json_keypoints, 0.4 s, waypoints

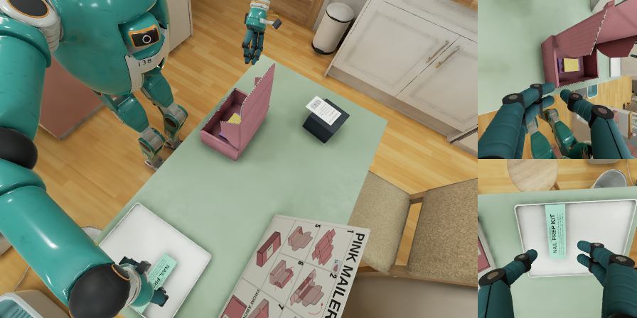R 573 -530 104, -1 1 -100, -100 0 1, 61, tips 0 -40 145, 12 38 147, -12 39 147. L 419 177 165, 24 -57 -78, -13 -82 56, 8, tips 0 13 146, 12 -12 146, -12 -12 146. Base. Camera 684 -423 717, -15 41 -90, 84 53 10
{"right": {"points": [574.0, -531.2, 224.3, 614.0, -530.4, 104.1, 532.7, -530.1, 104.6], "thumb": [0.0, -39.8, 145.5], "index": [11.5, 38.5, 146.7], "middle": [-11.5, 38.6, 146.6]}, "left": {"points": [390.1, 245.7, 258.7, 416.9, 165.6, 172.3, 420.5, 188.3, 156.8], "thumb": [0.0, 13.0, 145.8], "index": [11.5, -11.8, 146.3], "middle": [-11.5, -11.8, 146.5]}, "base": [0.0, 0.0, 0.000]}

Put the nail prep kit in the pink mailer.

{"right": {"points": [577.7, -536.7, 138.2, 618.3, -536.2, 18.2, 537.0, -536.6, 18.3], "thumb": [0.0, -39.2, 145.5], "index": [11.5, 38.7, 146.8], "middle": [-11.5, 38.8, 146.6]}, "left": {"points": [389.6, 245.8, 258.9, 416.4, 165.5, 172.6, 420.0, 188.5, 156.9], "thumb": [0.0, 13.2, 145.4], "index": [11.5, -12.3, 146.3], "middle": [-11.5, -12.2, 147.0]}, "base": [0.2, 0.0, 0.000]}
